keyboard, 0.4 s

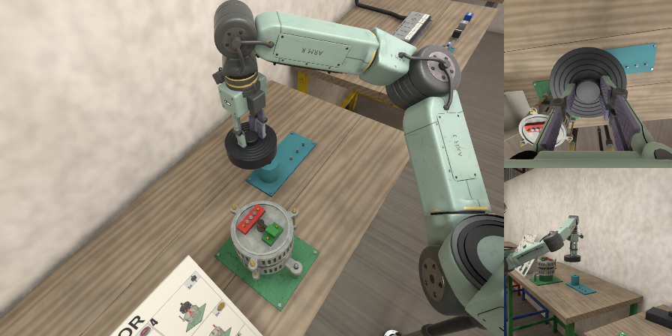R -52 465 455, -1 100 1, 73 0 69, 38. Base. Camera 700, -8 79 60, 100 10 0

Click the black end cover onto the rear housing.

> d14 r17 s83 q18 x38
